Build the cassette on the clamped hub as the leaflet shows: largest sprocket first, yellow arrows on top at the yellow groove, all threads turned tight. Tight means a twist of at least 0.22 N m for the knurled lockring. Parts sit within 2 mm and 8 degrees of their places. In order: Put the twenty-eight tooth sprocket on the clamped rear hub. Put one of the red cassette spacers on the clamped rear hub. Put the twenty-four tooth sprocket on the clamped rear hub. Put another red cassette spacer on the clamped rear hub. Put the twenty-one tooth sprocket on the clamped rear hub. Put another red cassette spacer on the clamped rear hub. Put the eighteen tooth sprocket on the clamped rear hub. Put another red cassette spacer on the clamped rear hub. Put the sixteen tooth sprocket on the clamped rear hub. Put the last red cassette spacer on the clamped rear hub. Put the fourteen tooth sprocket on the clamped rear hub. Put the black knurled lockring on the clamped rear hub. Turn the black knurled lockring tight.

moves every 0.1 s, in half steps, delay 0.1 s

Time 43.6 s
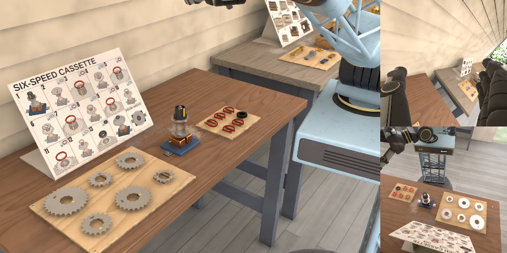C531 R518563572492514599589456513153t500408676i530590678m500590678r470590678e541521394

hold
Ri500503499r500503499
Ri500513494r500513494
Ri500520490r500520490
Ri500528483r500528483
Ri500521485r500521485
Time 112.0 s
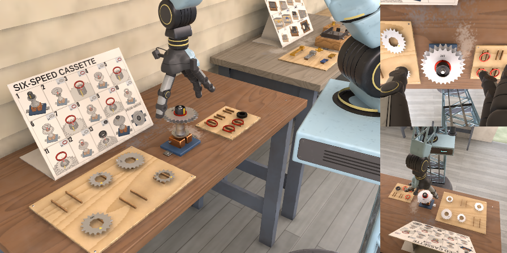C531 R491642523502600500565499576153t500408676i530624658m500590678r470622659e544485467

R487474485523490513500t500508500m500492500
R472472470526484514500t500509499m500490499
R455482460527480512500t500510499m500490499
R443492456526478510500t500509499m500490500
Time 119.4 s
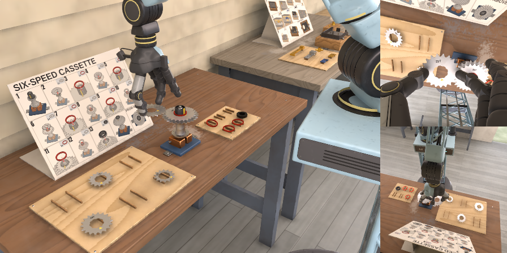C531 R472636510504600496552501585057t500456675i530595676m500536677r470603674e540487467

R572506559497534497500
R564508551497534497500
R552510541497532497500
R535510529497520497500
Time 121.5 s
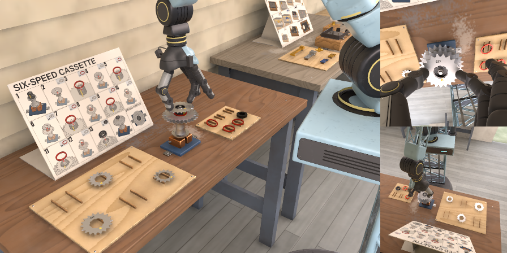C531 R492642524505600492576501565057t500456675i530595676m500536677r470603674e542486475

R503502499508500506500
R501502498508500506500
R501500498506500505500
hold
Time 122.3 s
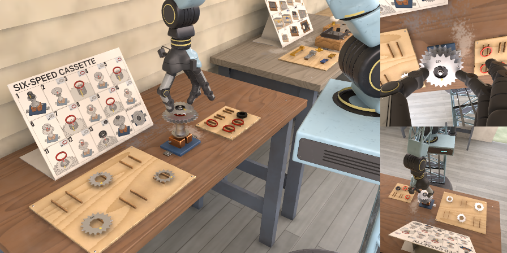C531 R492642524500600498576501565057t500456675i530595676m500536677r470603674e545484473

R500510500
R500514500
R500514500
R500510500
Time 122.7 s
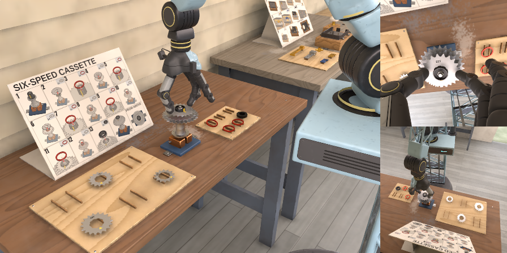C531 R492645524500600498576501565057t500456675i530595676m500536677r470603674e544485473

R499506502
hold
hold
hold
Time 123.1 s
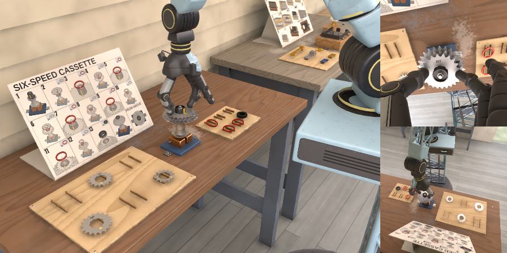C531 R492646524500600498576501565057t500456675i530595676m500536677r470603674e543485474

Rt500502500i500507497m500496500r500510494
Rt500493501i500520489m500510501r500517488
Rt500486501i500522486m500519501r500514490
Rt500484500i500522484m500522500r500515488
Rt500490500m500514500
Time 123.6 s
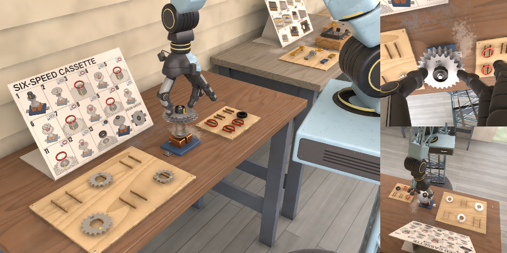C531 R492646524500600498576501565069t500451676i530611667m500544678r470615665e543485474

Ri500507494m500505500
hold
Rr500501499
hold
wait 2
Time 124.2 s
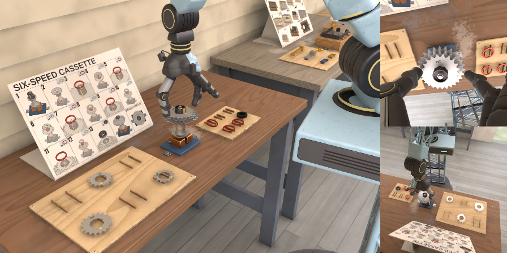C531 R492646524500600498576501565092t500442676i530624657m500557678r470623659e543485474

R500498500r500502498
R502494501
R502490501
R500482500
R500474500
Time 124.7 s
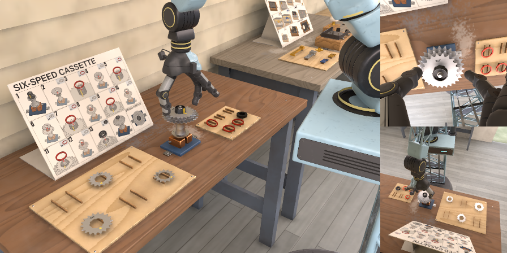C531 R492644524500600498576501565092t500442676i530624657m500557678r470623659e544484473

R500480500r500503497
hold
hold
R500500500
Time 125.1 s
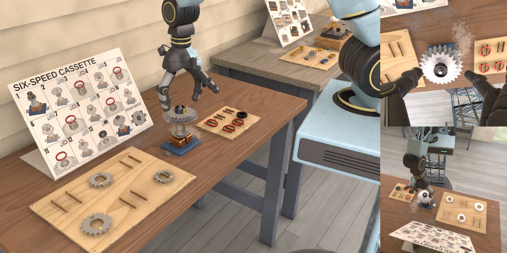C531 R492641524500600498576501565092t500442676i530624657m500557678r470623659e546483473

hold
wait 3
Rt500498500m500502500
Rt500489503m500510502
Rt500477503m500522502
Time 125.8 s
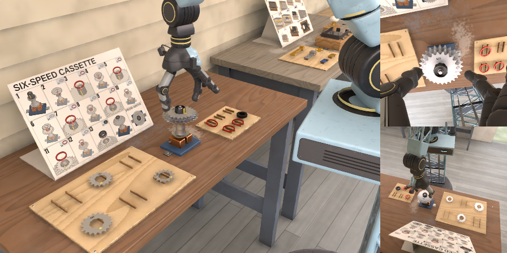C531 R492641524500600498576501565092t500441676i530624657m500557678r470622659e546483473

Rt500475501m500528500
Rt500479498m500523498
hold
Rt500491498
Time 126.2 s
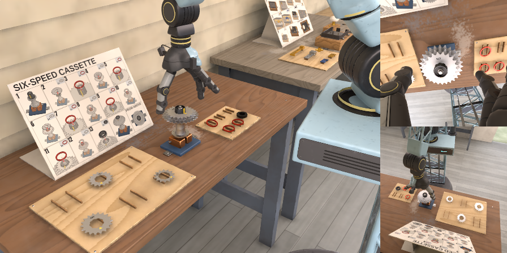C531 R492641524500600498576501565147t500416678i530624657m500586679r470622659e546483473

Rt500494498
hold
R504494502500502504500t500502499m500496500r500502498
R507484503499506511500t500506500m500493500
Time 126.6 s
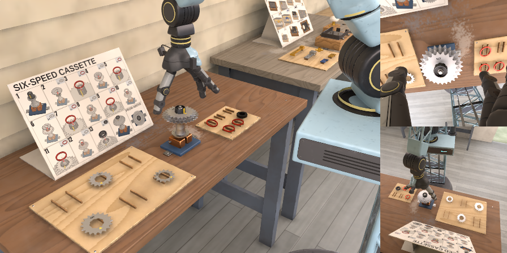C531 R492641524500600498576501565153t500408676i530624657m500591678r470622659e546483473

R518478508497512516500t500509500m500490500
R528480515494518517500t500510500m500490500
R535486520494520517500t500510499m500490499
R538490522494522517500t500508499m500490499
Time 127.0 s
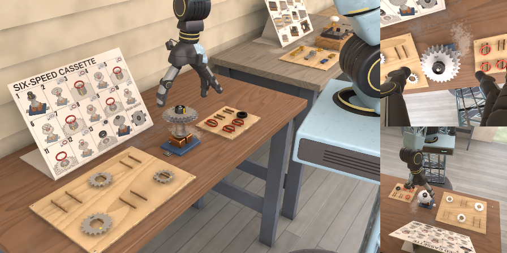C531 R495638526490599497580510559139t500417676i530624657m500579679r470621660e555478476

R540494523495522515500t500507500m500490500
R539498525493522515500t500506500m500490500
R538502524492522514500t500507500m500489500
R540504523492522512500t500508500m500489500
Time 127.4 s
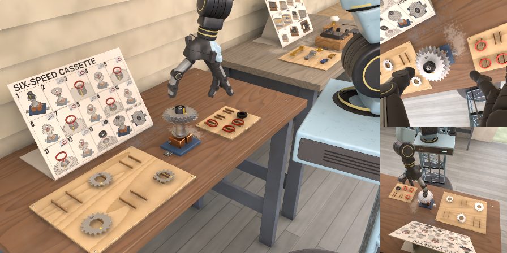C531 R504636531477597495587523543115t500427676i530624657m500565678r470621660e566474485

R538506522492520512500t500508500m500489500
R538508522493520510500t500508500m500489500
R538514524492520507500t500508500m500488498
R534516522492520507500t500509500m500488493
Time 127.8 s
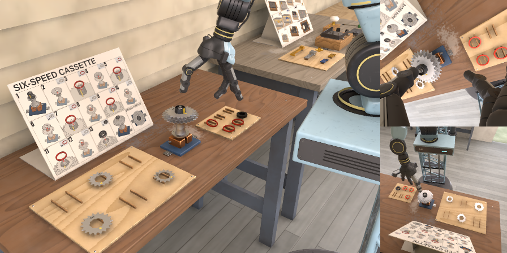C531 R511637535469595494590531529095t500435676i530624657m500553678r470621660e570473490

R533520519490520507500t500509500m500489488
R533524519491522505500t500509500m500490485
R533526519492520503500t500509500m500496493
R529526518493520501500t500509496m500497494
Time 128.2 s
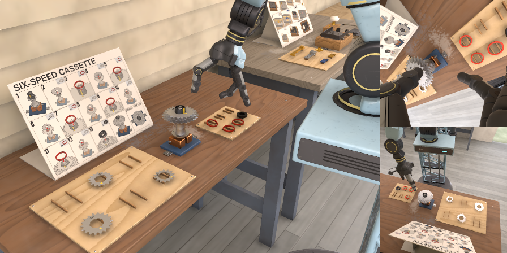C531 R519642540463593493592537511067t500446676i530624657m500536664r470621660e569475498

R527528517492520498500t500510491
R527530517492520498500t500511486
R526532516493520497500t500510487e469518523
R526532516494522495500t500509497i500498502m500493498r500502498
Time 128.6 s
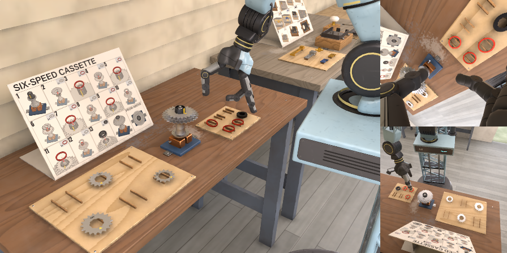C531 R524647543462592493593537498054t500457668i530624657m500534660r470621660e566477502

R522534514493520492500t500497502i500501500m500501500r500503497
R524534515493520490500t500498498
R524532515495520491500t500499496r500505496
R524532515496522489500t500501496
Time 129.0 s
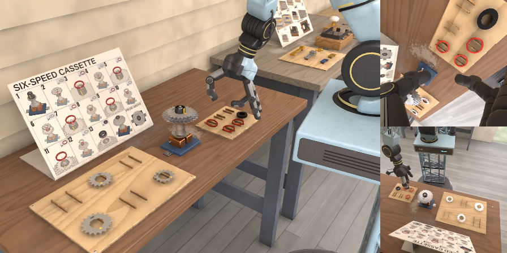C531 R530655547467594494593532480049t500462662i530625656m500534660r470621661e559483508

R524532515495522487500
R523532517496520485500t500501498r500501499
R522532514498520486500
R523532513499522484500
